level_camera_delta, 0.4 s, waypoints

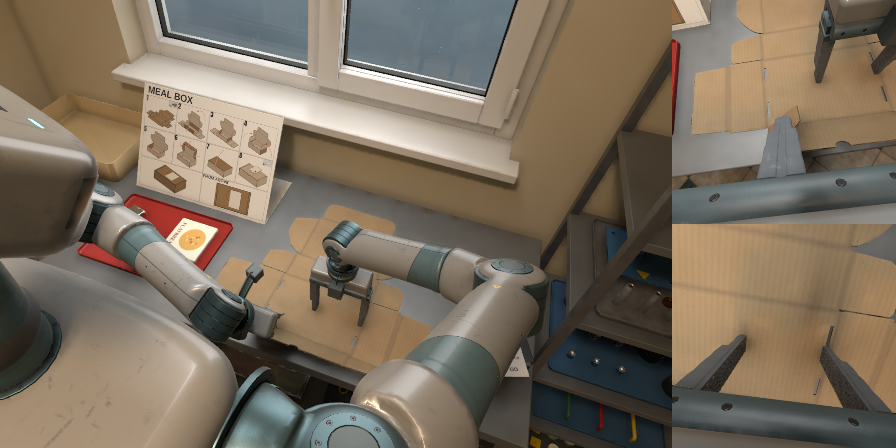R 55 953 592, 0 100 1, 94 0 -35, 105. L -109 882 537, 19 83 52, 94 0 -35, 0. Base. Camera 968, 4 73 68, 100 -5 0

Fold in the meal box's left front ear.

R499510497499499501501 L451483593455499517500 B500500500
